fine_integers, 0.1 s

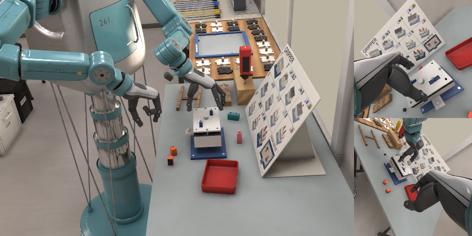R 410 -248 1019, 0 0 -100, 57 82 0, 17, tips 15 24 124, 15 69 125, 7 44 74. L 465 -9 950, 2 -4 -100, -86 -51 0, 89, tips 15 4 124, 23 -100 126, 6 -101 125. Base. Camera 1036 -1015 1599, -49 71 -51, 85 52 -9
41049,-24773,101855,9419,29938,53,1733,1515,2413,12399,1498,6928,12528,658,4364,7389,46482,-902,95006,27084,-15402,649,8942,1459,394,12441,2341,-9999,12613,579,-10098,12547,0,0,0

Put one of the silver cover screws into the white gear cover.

41052,-24783,101872,9420,29938,48,1763,1528,2393,12402,1523,6939,12529,654,4360,7395,46478,-898,95506,27092,-15407,601,9170,1463,715,12442,2341,-10188,12516,577,-10121,12545,4,-5,2
